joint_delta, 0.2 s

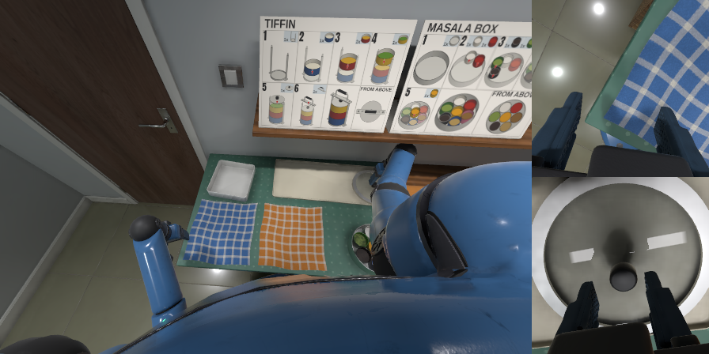R joints 54 43 40 0 -83 -33, 426 -685 61, 0 0 -100, -35 -94 -1, 46. L joints 8 -9 121 1 -104 -8, 398 254 105, 15 0 -99, 0 -100 0, 70. Torso joints 719. Base. Camera 98 -21 853, 54 -16 -83, -28 -96 0

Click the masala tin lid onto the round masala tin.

R501532399500571499500 L501500500500500499500 B500500500
